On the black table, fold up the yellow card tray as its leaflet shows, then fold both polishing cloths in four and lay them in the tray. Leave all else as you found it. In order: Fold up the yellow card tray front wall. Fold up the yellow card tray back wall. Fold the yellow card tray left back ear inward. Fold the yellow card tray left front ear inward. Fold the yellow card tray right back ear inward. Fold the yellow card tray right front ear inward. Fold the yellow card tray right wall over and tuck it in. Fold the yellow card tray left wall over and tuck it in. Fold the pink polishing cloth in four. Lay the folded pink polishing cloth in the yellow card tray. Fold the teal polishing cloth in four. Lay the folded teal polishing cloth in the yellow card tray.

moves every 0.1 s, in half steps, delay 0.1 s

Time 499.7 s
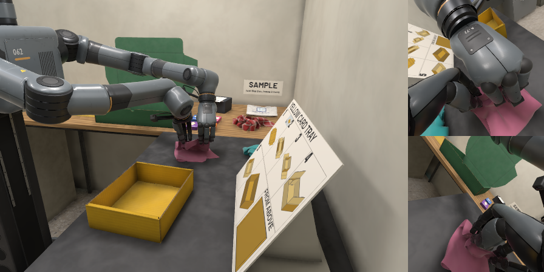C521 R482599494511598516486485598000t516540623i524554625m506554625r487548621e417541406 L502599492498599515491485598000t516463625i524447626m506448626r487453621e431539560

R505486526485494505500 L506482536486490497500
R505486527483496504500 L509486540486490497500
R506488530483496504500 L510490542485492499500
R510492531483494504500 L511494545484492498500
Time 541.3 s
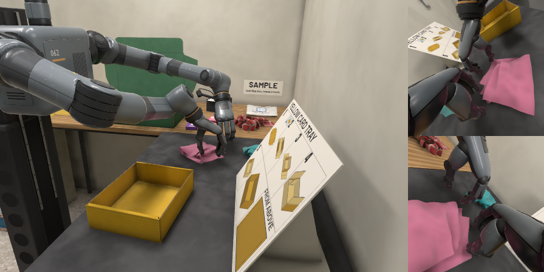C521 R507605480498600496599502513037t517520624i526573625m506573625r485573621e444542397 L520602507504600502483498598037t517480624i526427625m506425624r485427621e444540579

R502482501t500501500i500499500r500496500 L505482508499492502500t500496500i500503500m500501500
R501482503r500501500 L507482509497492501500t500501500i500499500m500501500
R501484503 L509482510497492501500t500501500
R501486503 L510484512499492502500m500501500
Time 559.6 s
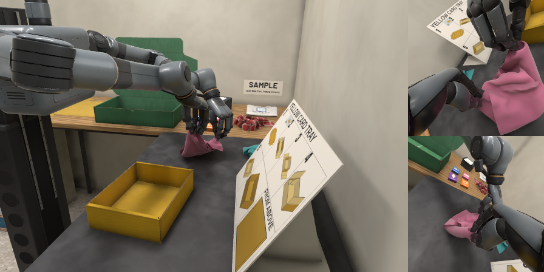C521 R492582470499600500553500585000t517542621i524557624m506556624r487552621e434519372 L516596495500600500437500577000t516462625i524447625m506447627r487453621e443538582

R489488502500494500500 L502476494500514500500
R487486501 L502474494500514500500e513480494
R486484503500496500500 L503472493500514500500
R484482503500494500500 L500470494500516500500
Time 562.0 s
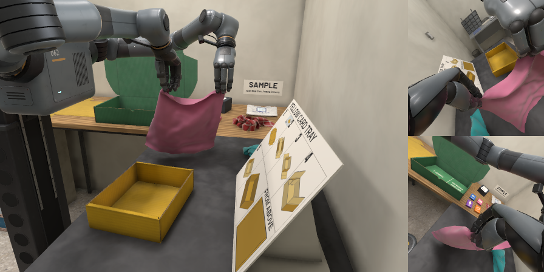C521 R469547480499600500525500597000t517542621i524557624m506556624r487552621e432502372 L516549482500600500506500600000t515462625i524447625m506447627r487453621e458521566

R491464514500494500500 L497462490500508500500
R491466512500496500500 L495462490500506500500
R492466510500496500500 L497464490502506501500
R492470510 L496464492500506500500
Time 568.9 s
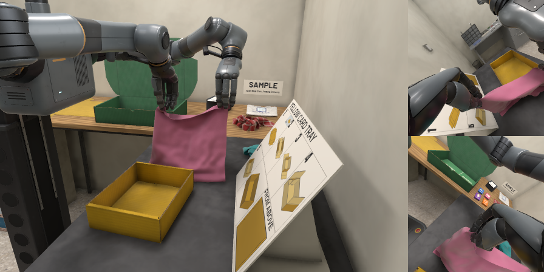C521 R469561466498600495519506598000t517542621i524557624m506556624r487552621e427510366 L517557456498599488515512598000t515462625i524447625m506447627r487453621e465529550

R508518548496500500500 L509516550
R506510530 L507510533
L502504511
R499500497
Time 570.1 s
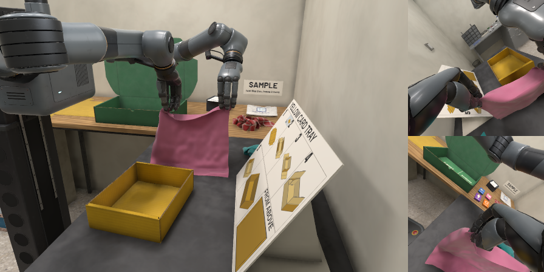C521 R470564474498600493519507598000t517542621i524557624m506556624r487552621e432511371 L518560465498599487515513598000t515462625i524447625m506447627r487453621e463530555

hold
R504512518498500499500 L504510518
R507524537497500501500 L507522539e489504524
R508530546497500501500 L510532548e488504527
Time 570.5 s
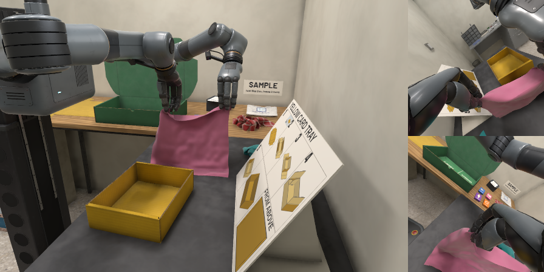C521 R471567477498600492519508598000t517542621i524557624m506556624r487552621e435513374 L519562468498599487515513598000t515462625i524447625m506447627r487453621e462531557

R508532546496500500500 L510534548
R508532541 L507536545
R507532537498500499500 L508536541
R506532536e522512534 L508536541
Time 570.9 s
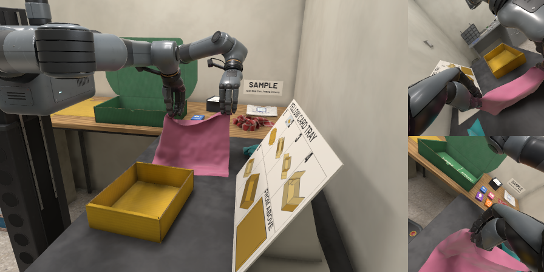C521 R473573486497599490518510598000t517542621i524557624m506556624r487552621e442516383 L521570478498599487515513598000t515462625i524447625m506447627r487453621e459533562

R505534538e520510533 L508534541
R507534539 L507534543
R505534538 L506536541
R506532534 L509534540
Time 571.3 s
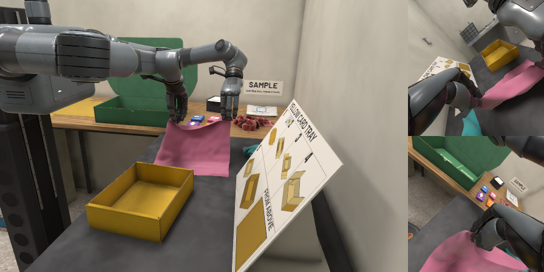C521 R474581495497599490518511598000t517542621i524557624m506555624r487552621e446519391 L523577487498599487515513598000t515462625i524447625m506447627r487453621e457535565

R505532532 L507534537
R505530532 L506532536
R505530532 L507532537
R507528533 L507532537
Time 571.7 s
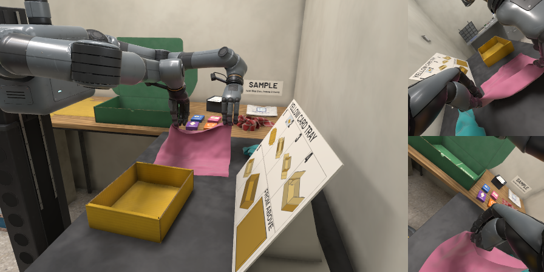C521 R475587502497599490519510598000t517542621i524557624m506555624r487552621e448523398 L524585495498599487515513598000t515462625i524447625m506447627r487453621e455538567

R505526532 L506528534
R505524532 L506526534
R505520532 L506524534500500500500
R505518532 L504522534
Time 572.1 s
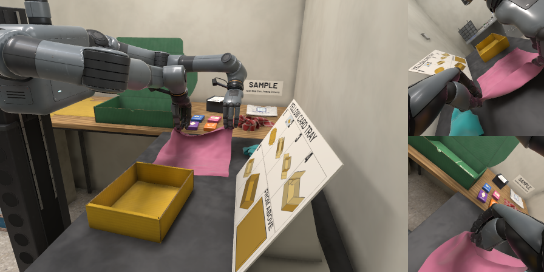C521 R477593509497599490518510598000t517542621i524557624m506555624r487552621e450527405 L526590503498599487515513598000t515462625i524447625m506447627r487453621e453540568

R504516529 L505520532
R504514529 L507518533
R505512527 L506516530
R505510527e505500532 L504514529
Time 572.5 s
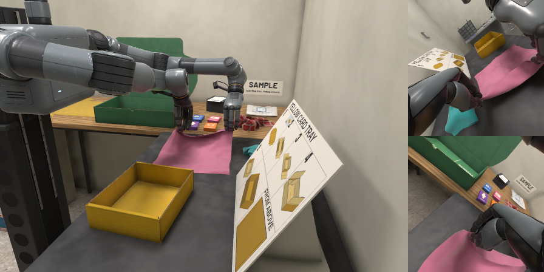C521 R478596515497599490519510598000t517542621i524557624m506555624r487552621e451529411 L527595510498599487515513598000t515462625i524447625m506447627r487453621e453541569

R503510525 L505512527e500498504
R504508523 L505510526
R503506520 L506508524
R503502514 L503506514
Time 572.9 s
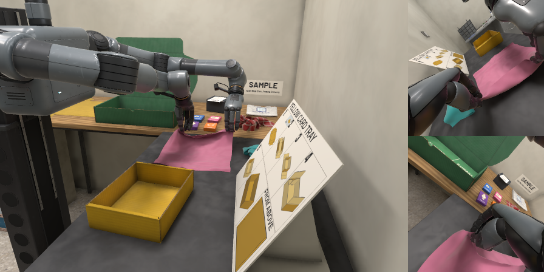C521 R479598520497599490519510598000t517542621i524557624m506555624r487552621e451530417 L528597516498599487515513598000t515462625i524447625m506447627r487453621e453541569

hold
L498498499
hold
hold
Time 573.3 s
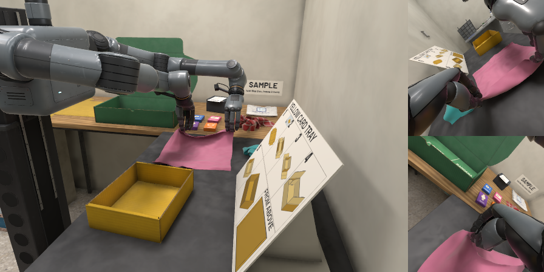C521 R479598521497599490519510598000t517542621i524557624m506555624r487552621e451530418 L528597516498599487515513598000t515462625i524447625m506447627r487453621e452541569

R498492493 L498492493
R497484486501500498500 L497486484503500499500
R496478482503500499500 L497480475504500500500
R494476476504500500500 L494478470504500500500
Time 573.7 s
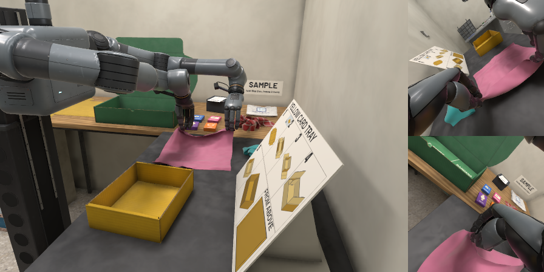C521 R478595519498600491519509598000t517542621i524557624m506555624r487552621e451529414 L528595513498599489515511598000t515462625i524447625m506447627r487453621e453540569

R495480473 L493480467504500500500
R496486471503500499500 L494486466505500498500
R493490467 L493492463505500498500
R493492463504500501500 L490494458504500500500
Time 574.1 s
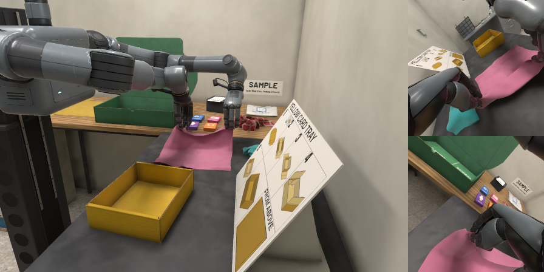C521 R477592512499600493519507598000t517542621i524557624m506555624r487552621e450527406 L526592506499600492515508599000t515462625i524447625m506447627r487453621e453539569

R491492460504500501500 L490496453504500500500
R491494456 L489496449504500500500
R490496453503500499500e485490454 L489498449504500500500e512494485
R490498453 L490500452
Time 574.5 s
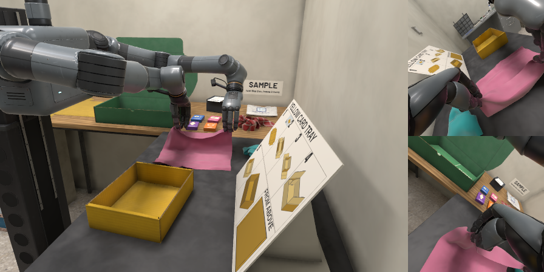C521 R475590503499600496519504598000t517542621i524557624m506555624r487552621e448527396 L524591496499600496515504599000t515462625i524447625m506447627r487453621e455539566

R492502454502500501500 L490502452503500499500
R491506456502500501500 L490508453504500500500
R493512457504500500500 L492512454504500500500
R492518459 L491518456
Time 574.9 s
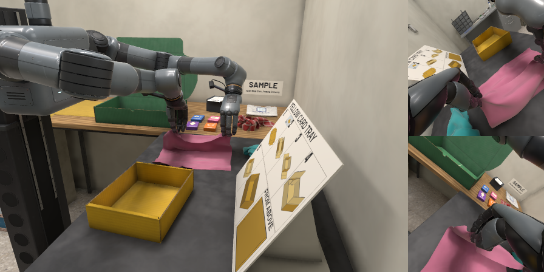C521 R474591494500600498519502598000t517542621i524557624m506555624r487552621e443527387 L522592486500600499515501599000t515462625i524447625m506447627r487453621e458540561

R491522460502500501500 L492524459503500499500
R493522463502500501500 L493524461
R493524467 L494524466
R493524472 L492524469
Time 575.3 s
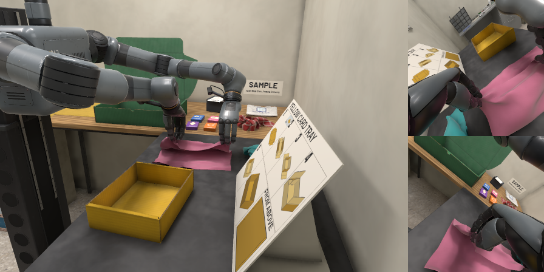C521 R472596486499600500519500598000t517542621i524557624m506555624r487552621e439529380 L521598477500600500515500599000t515462625i524447625m506447627r487453621e459542557

R495522474 L495524474
R495520479 L496522477
R496520482 L495522479
R497520486 L496518483
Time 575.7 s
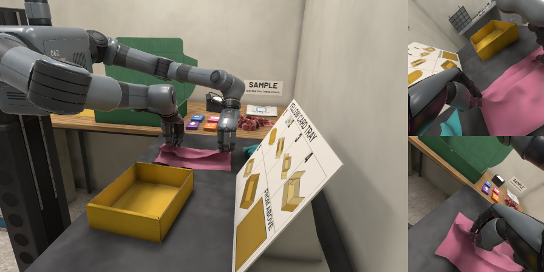C521 R471601481499600500519500598000t517542621i524557624m506555624r487552621e436530377 L519603472500600500515500599000t515462625i524447625m506447627r487453621e460545553

R499512491 L499510491
L499502497
hold
hold
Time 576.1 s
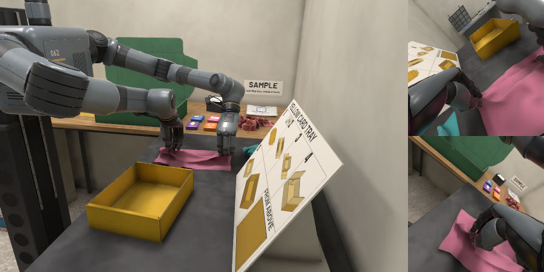C521 R471602480499600500519500598000t517542621i524557624m506555624r487552621e436531376 L519604471500600500515500599000t515462625i524447625m506447627r487453621e460546552

hold
hold
R499500497500492500500 L501502498
R499502497500482500500
R499502497500476500500 L501502498
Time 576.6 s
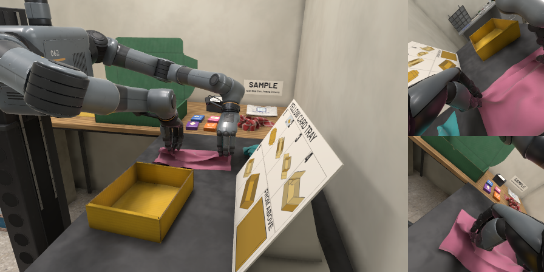C521 R471603480499600500515500599000t517542621i524557624m506555624r487552621e436530377 L519604471500600500515500599000t515462625i524447625m506447627r487453621e460546552

R499502497500474500500 L501502498
R498502495500472500500e509490510 L499504497
R498504495500468500500 L499504497e505492498
R498504495500466500500 L500504496e503494497
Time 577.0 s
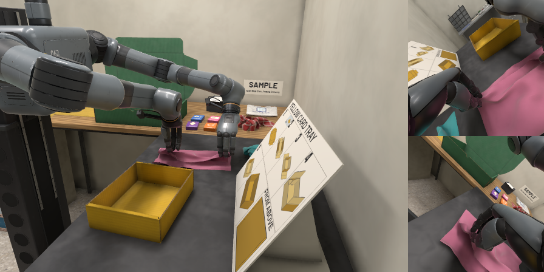C521 R471603479500600500495500600000t518542621i524557624m506555624r487552621e438528379 L519605470500600500515500599000t515462625i524447625m506447627r487453621e460545552

R498504495500464500500 L501504498
R498504495500462500500 L499506497
R498504495499462502500 L499504497
R498504495499464502500 L499504497
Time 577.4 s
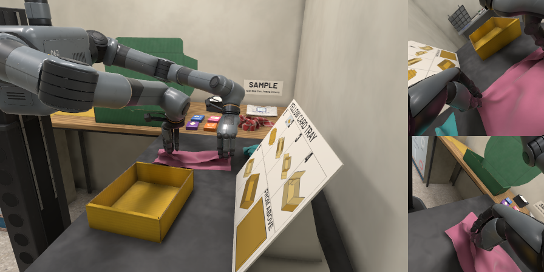C521 R470604478500600500468500595000t518542621i524557624m506555624r487552621e440531382 L519606470500600500515500599000t515462625i524447625m506447627r487453621e460545551

R498504495500464500500 L500504496
R498504495500464500500 L500504496
R498504495500468500500e511502521 L500504496
R498504495500470500500 L499504497
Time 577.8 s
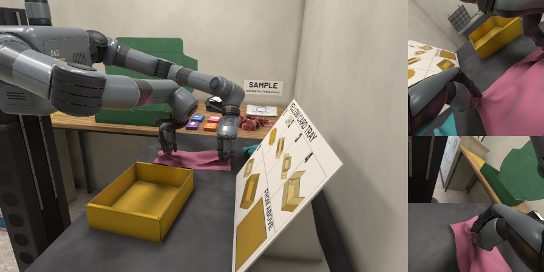C521 R470605477499600501444499583000t518542621i524557624m506555623r487552621e442533387 L519607469500600500515500599000t515462625i524447625m506447627r487453621e460546550

R498504495500472500500 L499504497
R497504497500476500500
R499502497498480499500 L499502497
hold
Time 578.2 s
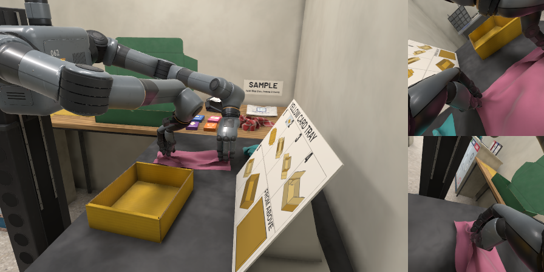C521 R469606476500600501429499570000t518542621i524557624m506555623r487552621e444534390 L519607469500600500515500599000t515462625i524447625m506447627r487453621e460546550

hold
R500500500500500500500
hold
Lt503483494
Rt500499500i500499499m500503500r500505500 Lt502490496i500504498m500502497r499494501
Rt499489502i501507501m500510501r499513500 Lt502504498i501491500m500491498r499487501
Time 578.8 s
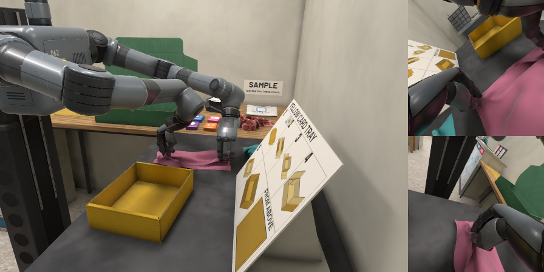C521 R469606476500600500427500568000t518542621i524557624m506556623r487553621e444534391 L519608468500600500515500599000t515462625i524447625m506446626r487451621e460546550

Rt499482502i501513501m500512501r498517501 Lt501514499i501488499m500484498r498476502
Rt499484502m500512501r499512500 Lt501516499i501485500m500485499r498482500
Rr499507500 Lt500512500i501488500r499490499
Rt500496500 Lt500504500
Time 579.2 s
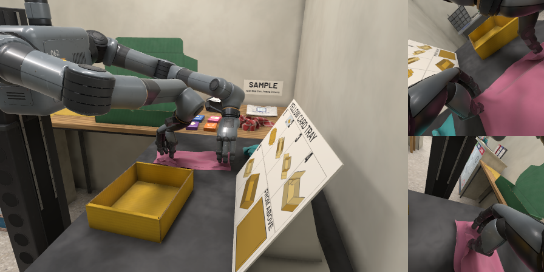C521 R469606476500600500427500568029t517524624i526570625m506570625r485569621e444534391 L519608468500600500515500599029t517476623i525432625m506430624r485430621e460546550

Ri500501500
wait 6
R498500499
R491500495 L497500490
R483498487 L495500479
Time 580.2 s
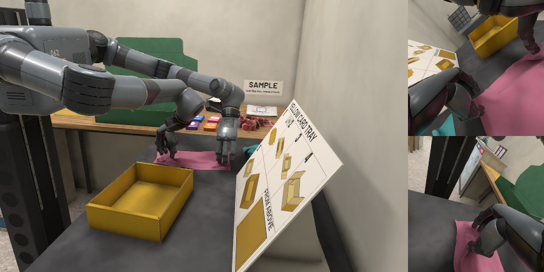C521 R469606476500600500427500568031t517523623i526571625m506571625r485571621e444534391 L519608468500600500515500599031t517477623i526429625m506429624r485429621e460546550

R479496481 L494498470
R475494480 L493496467
R474490479 L490492469502498501500
R473484481499502502500 L491486473
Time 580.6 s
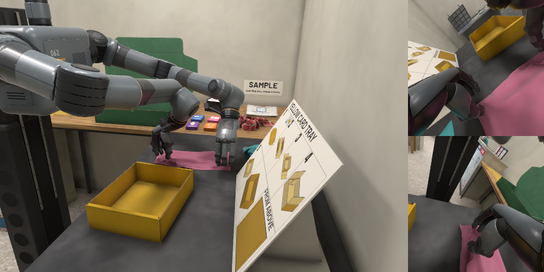C521 R465605472500600500427500568031t517523623i526571625m506571625r485571621e442533386 L518607463500600500515500599031t517477623i526429625m506429624r485429621e461547547

R478474483499506502500e487478472 L493478485500494500500
R485468488500508500500e489476477 L495474496500492500500
R494466493500510500500e491476479 L497472501500492500500
R500466496500512500500 L497470501498492499500
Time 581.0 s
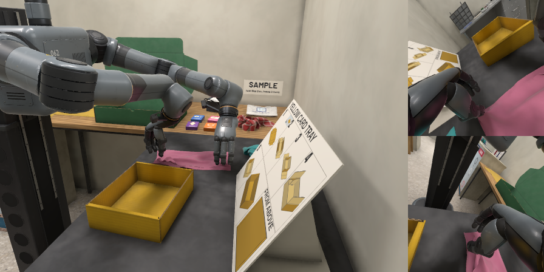C521 R460600469500600500430500571031t517523623i526571625m506571625r485571621e438528379 L516602459500600501511499599031t517477623i526429625m506429624r485429621e462545547

R505464498500512500500 L497470501500490500500
R507464498500514500500 L496470500500490500500
R508466496501514503500 L496472500500490500500
R512466496502514501500 L496474500500492500500
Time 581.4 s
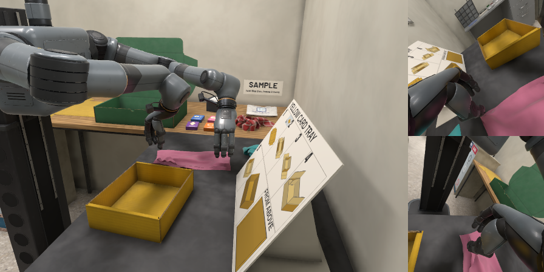C521 R461592468500600500437500578031t517523623i526571625m506571625r485571621e437525376 L516596459500600500504500600031t517477623i526429625m506429624r485429621e461543551

R514470497500514500500 L497474501500492500500
R511476498500512500500 L498478499500494500500
R506486500 L498488499500496500500
R503494499500502500500 L500496500
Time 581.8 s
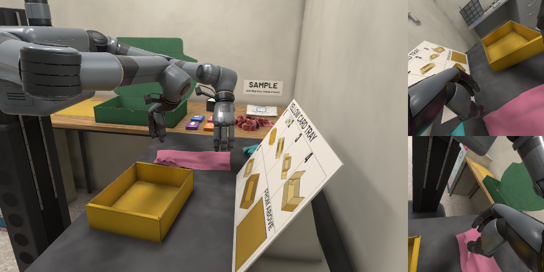C521 R464587467500600500444499583031t517523623i526571625m506571625r485571621e436523375 L515592459500600500499500600031t517477623i526429625m506429624r485429621e461541552

hold
hold
R501502509496512500500t500497500i500503500m500502500r500503500 L501496515500490500500t500503500i500498499m500497500r500497500e496490518
R504502518490522498500t500492500i501508500m500508500r499508500 L504494529500478500500t500509500i501492499m500491500r499492500
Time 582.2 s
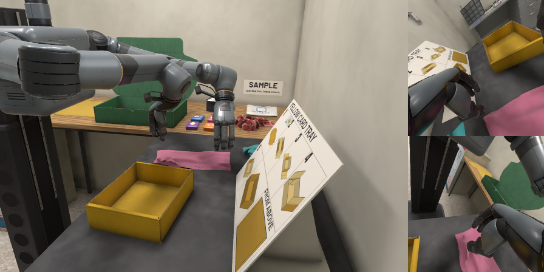C521 R464586467500600500446500584031t517523623i526571625m506571625r485571621e436522375 L515591460500600500497500600032t517477623i526429625m506429624r485429621e461541554

R504502523488526498500m500507500 L505496538502474501500t500513500i501488500m500488500r499488500
R504502523489528496500 L503498537502474501500
R505504521491530496500 L506498534500472500500
R504506518491530496500 L507498533500472500500
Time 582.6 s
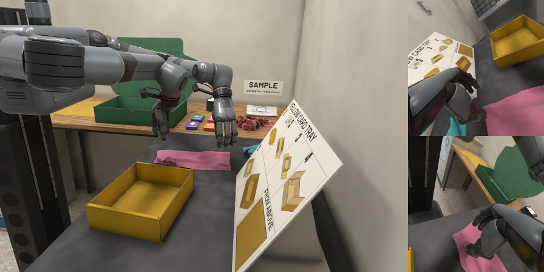C521 R465587472500600491464508593046t517516623i526578625m506578625r485579621e438519377 L516590467500600501478499598055t517489623i527417625m506417624r484417621e458539562

R504508518488530498500e513482518 L505498532502472501500
R503508520488528498500e515478523 L506500530502472501500
R503510520489528496500 L506502530502472501500
R502510518489530496500 L506504530502472501500
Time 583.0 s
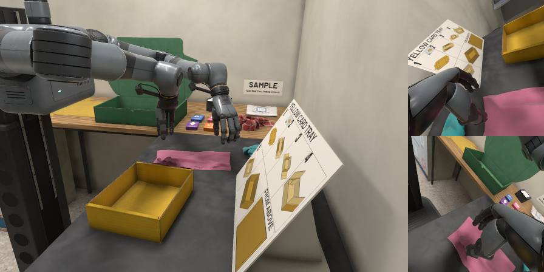C521 R466588476499599483485517597047t517515623i526579625m506578625r485579621e441515381 L518590474499600502458498591057t517490623i527417625m506417624r484416621e454539567

R503510516491530496500 L507502526502472501500
R501512515490528498500 L506504524502474501500
R501514515490526498500 L506508524502474501500
R501514515490526498500 L506508524500474500500
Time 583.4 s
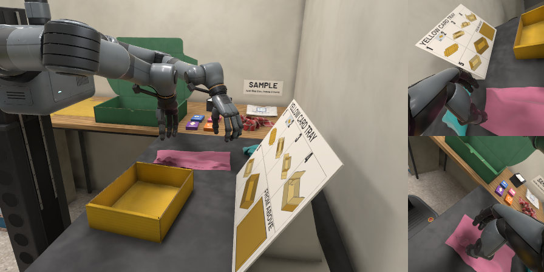C521 R466591479496597475507525597047t517515623i526579625m506578625r485579621e443514386 L519591480498600503440497580057t517490623i527417625m506417624r484416621e452539571

R501518513489526500500 L505508521500476500500
R500524513489524500500 L506510519502478501500
R500528511491522501500 L506510517502480501500
R501530509493520502500 L504510517502480501500
